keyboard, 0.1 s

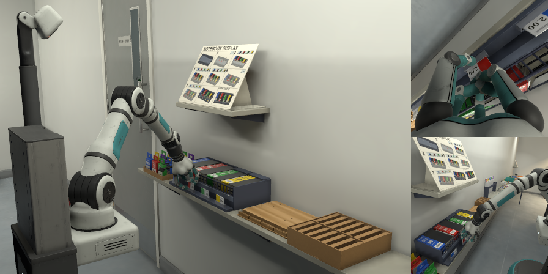R -80 589 1935, 31 89 32, 78 -43 45, 22, tips 0 -24 145, -14 4 118, 9 12 148, -9 16 147, 20 7 92. Base. Camera 637, 0 19 98, 100 2 0

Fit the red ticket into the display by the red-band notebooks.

> a1 r1 middle 0 1 -1 ring 0 -3 -1
